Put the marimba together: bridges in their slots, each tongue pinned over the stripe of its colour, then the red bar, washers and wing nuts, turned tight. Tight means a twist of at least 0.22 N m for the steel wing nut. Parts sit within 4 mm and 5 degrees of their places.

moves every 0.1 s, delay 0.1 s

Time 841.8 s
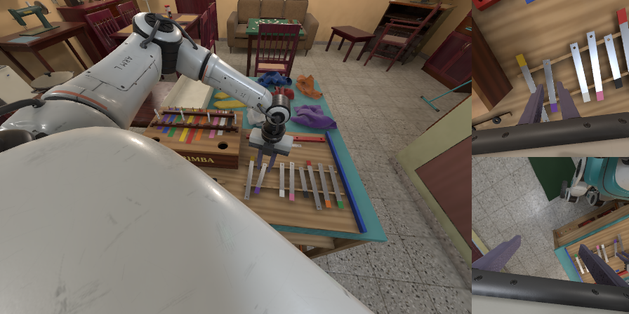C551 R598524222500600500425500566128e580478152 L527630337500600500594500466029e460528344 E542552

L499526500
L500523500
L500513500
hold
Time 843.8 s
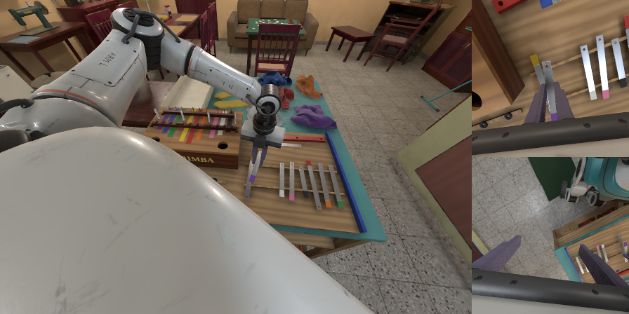C551 R598524222500600500425500566128e580478152 L519622342501600500595499469017e449525344 E542552

L468463518499497501500
L468464519499498501500
L467465520500498501500
L464470522500497501500
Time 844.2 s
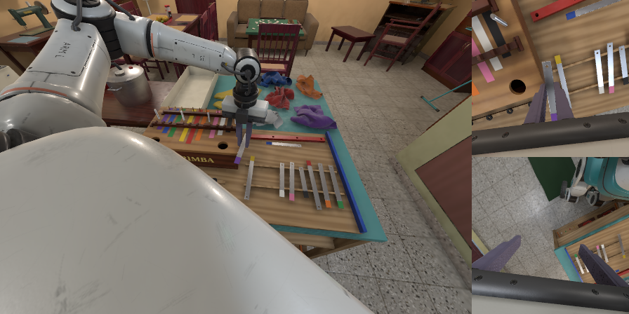C551 R598524222500600500425500566128e580478152 L504605350501600499596499473017e431520341 E542552

L460476524500497501500
L457485526500497501500
L456493527500497501500
L456500527500497501500e474510487
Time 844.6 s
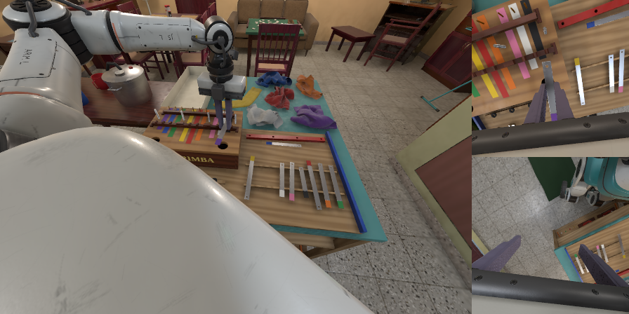C551 R598524222500600500425500566128e580478152 L487595360501600499597499477017e416523335 E542552

L455504527501497500500e477511487
L455506527501497500500e479512487
L455506527500497501500
L455505527500497501500
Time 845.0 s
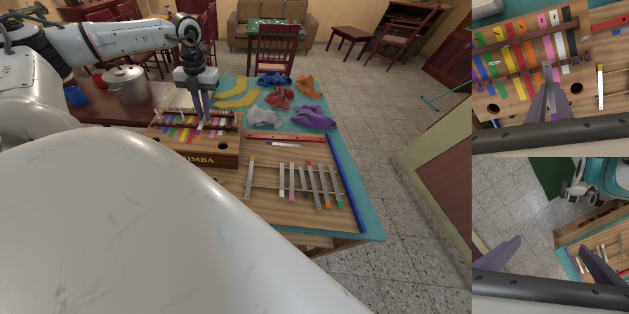C551 R598525222500600500425500566128e580478152 L467596372501600499598499481017e405528329 E542552

L455506527
L455506527501498500500
L455505527501497501500
L455505528501497501500
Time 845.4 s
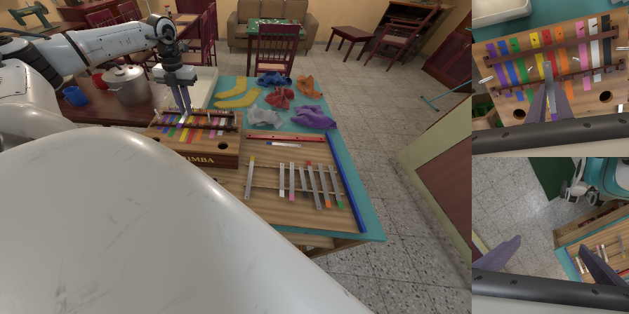C551 R598525222500600500425500566128e580478152 L447598384501600499599499485017e400532325 E542552

L456506528501497501500
L457509526500497501500
L460511525500498501500
L470514519501498501500
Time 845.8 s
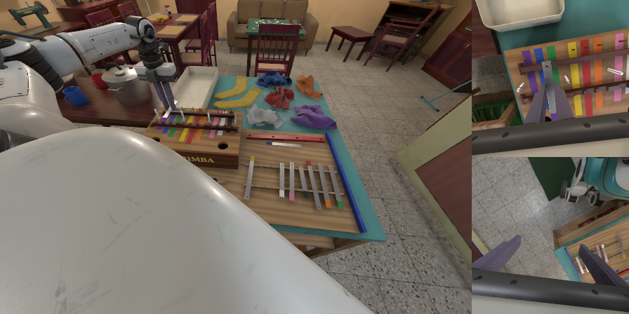C551 R598525222500600500425500566128e580478152 L427601396501600499599499489017e401532326 E542552

L483515511
L493510505
hold
hold
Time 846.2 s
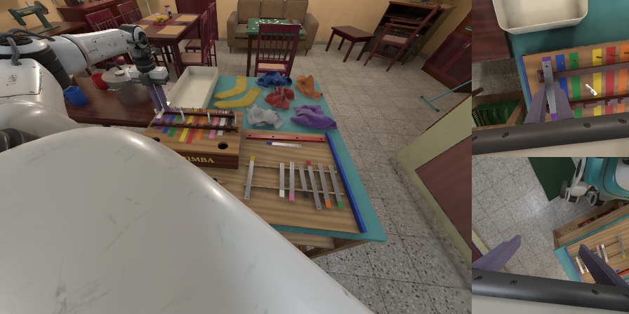C551 R598525222500600500425500566128e580478152 L417607401500600500600500491017e403532328 E542552

hold
L500502499
L500504498
L501506499
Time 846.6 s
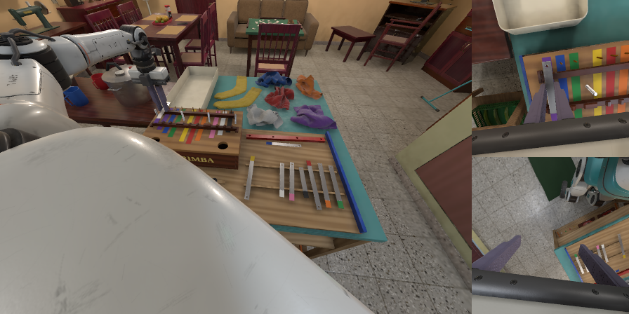C551 R598525222500600500425500566128e580478152 L418607401500600500600500491017e403532328 E542552

L501507500
L500509500
L500509499
L500505500
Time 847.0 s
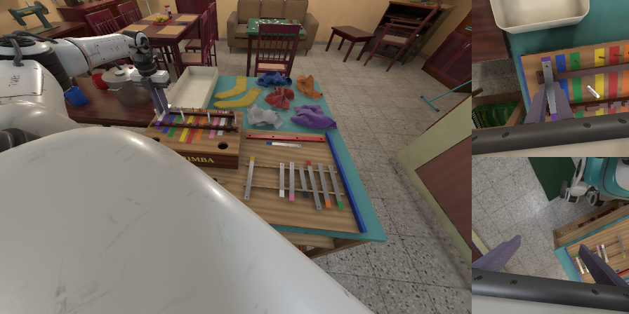C551 R598525222500600500425500566128e580478152 L418611401500600500600500491017e403533328 E542552

hold
hold
L500501500500500500510
L500501500500500500505
hold
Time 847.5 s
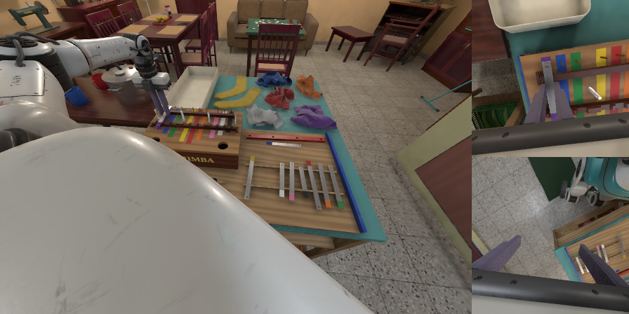C551 R598525222500600500425500566128e580478152 L418612401500600500600500491017e403533328 E542552

L500500500
hold
hold
hold
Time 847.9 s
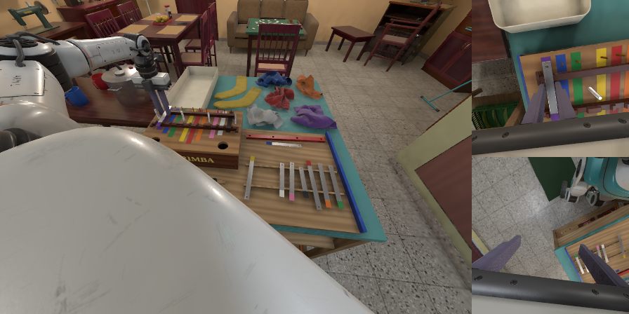C551 R598525222500600500425500566128e580478152 L418612401500600500600500491022e403533328 E542552

hold
L500489500
L503479498500503500500
L515476490500513499500
L527479480500523500507
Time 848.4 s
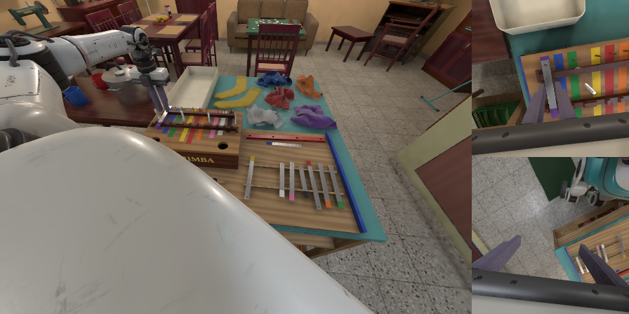C551 R598525222500600500425500566128e580478152 L419606400500600500599500487022e403533327 E542552

L536486475500530500500
L539494472500534500500
L540498471499535500500
L541499471499534500500
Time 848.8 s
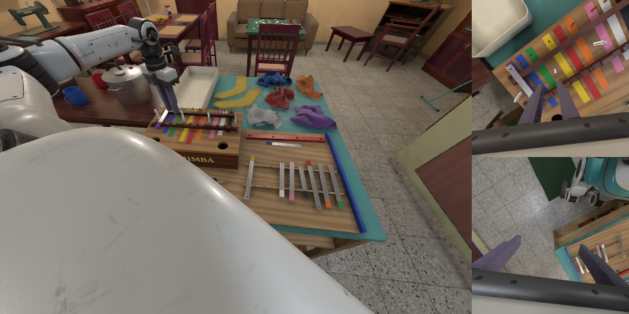C551 R598525222500600500425500566128e580478152 L435601389500600501582501443029e398534323 E542552

L541499471499534499500
L540498471499535499500
L540498471499535499500
L541498471499535500500
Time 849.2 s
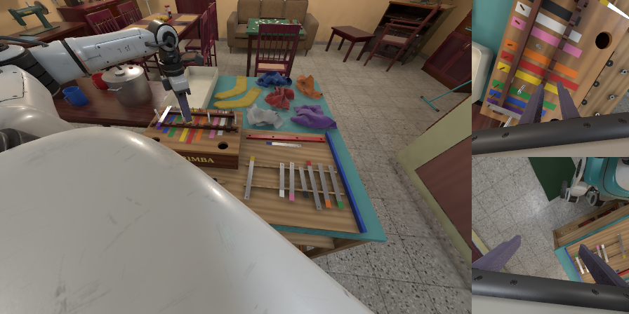C551 R598525222500600500425500566128e580478152 L453600376500600500542500409029e398534324 E542552

L541498472499534500500e512490510
L541498472499534499500e515488510
L540498471499534499500e517489512
L540497472500534499500e520490513
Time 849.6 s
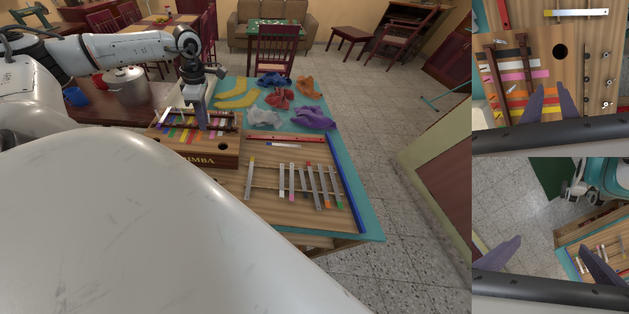C551 R598525222500600500425500566128e580477151 L471599364500600500489500401029e404530328 E542552

L540498471500535500500e523488514
L539500472500535500500e526486514
L538503473499534499500
L536508475499534499500
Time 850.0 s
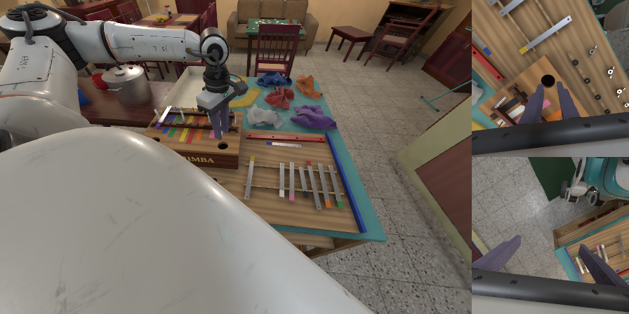C551 R598525222500600500425500566128e580478152 L489599351500600500440500420029e414525335 E542552

L533515477500534500500
L530521479500534499500
L527529481499535499500
L524535483500535499500
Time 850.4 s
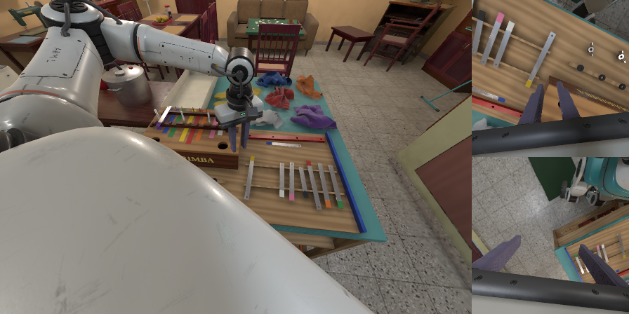C551 R598525222500600500425500566128e580478152 L503606341500600500408500462029e428523340 E542552

L522540484500533499500e531510508
L520542486500531499500e532511506
L514536490500522500500
L508526494500512500500
